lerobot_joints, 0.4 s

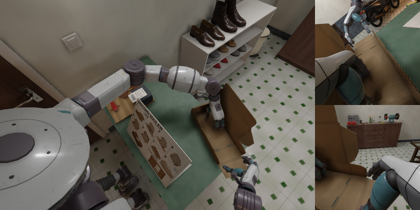R joints 33 61 -13 119 47 -50 66, 672 -329 854, 18 52 -84, 95 -32 1, 98, tips 21 -2 153, 30 117 155, 5 117 155. L joints 105 21 -91 70 114 -61 -65, 782 -73 823, 0 -1 -100, 22 97 -1, 68, tips 21 -13 153, 30 -102 155, 6 -101 154. Torso joints 422. Base. Camera 308 -216 1735, 26 44 -86, 79 -61 -7
{"right_j1.pos": 32.8, "right_j2.pos": 61.5, "right_j3.pos": -13.2, "right_j4.pos": 118.9, "right_j5.pos": 47.4, "right_j6.pos": -50.5, "right_j7.pos": 65.6, "right_grip.pos": 83, "right_thumb_x.pos": 20.9, "right_thumb_y.pos": -1.5, "right_thumb_z.pos": 153.4, "right_index_x.pos": 29.7, "right_index_y.pos": 117.3, "right_index_z.pos": 155.0, "right_middle_x.pos": 5.3, "right_middle_y.pos": 117.2, "right_middle_z.pos": 154.7, "left_j1.pos": 105.4, "left_j2.pos": 20.6, "left_j3.pos": -90.6, "left_j4.pos": 69.7, "left_j5.pos": 113.9, "left_j6.pos": -60.8, "left_j7.pos": -64.6, "left_grip.pos": 57, "left_thumb_x.pos": 21.4, "left_thumb_y.pos": -12.6, "left_thumb_z.pos": 152.8, "left_index_x.pos": 29.9, "left_index_y.pos": -101.6, "left_index_z.pos": 154.5, "left_middle_x.pos": 6.0, "left_middle_y.pos": -101.0, "left_middle_z.pos": 154.3, "t1.pos": 421.9, "forward.pos": 0.0, "left.pos": 0.0, "turn_left.pos": 0.0}

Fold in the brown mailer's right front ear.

{"right_j1.pos": 35.1, "right_j2.pos": 60.2, "right_j3.pos": -14.6, "right_j4.pos": 119.0, "right_j5.pos": 46.3, "right_j6.pos": -53.3, "right_j7.pos": 66.3, "right_grip.pos": 99, "right_thumb_x.pos": 21.4, "right_thumb_y.pos": -12.6, "right_thumb_z.pos": 151.9, "right_index_x.pos": 29.7, "right_index_y.pos": 127.7, "right_index_z.pos": 154.0, "right_middle_x.pos": 5.9, "right_middle_y.pos": 128.8, "right_middle_z.pos": 154.2, "left_j1.pos": 104.5, "left_j2.pos": 20.2, "left_j3.pos": -90.9, "left_j4.pos": 68.7, "left_j5.pos": 113.5, "left_j6.pos": -60.4, "left_j7.pos": -65.4, "left_grip.pos": 58, "left_thumb_x.pos": 21.2, "left_thumb_y.pos": -13.8, "left_thumb_z.pos": 153.1, "left_index_x.pos": 29.8, "left_index_y.pos": -102.5, "left_index_z.pos": 154.3, "left_middle_x.pos": 5.6, "left_middle_y.pos": -104.6, "left_middle_z.pos": 154.7, "t1.pos": 421.1, "forward.pos": 0.0, "left.pos": 0.1, "turn_left.pos": 0.0}
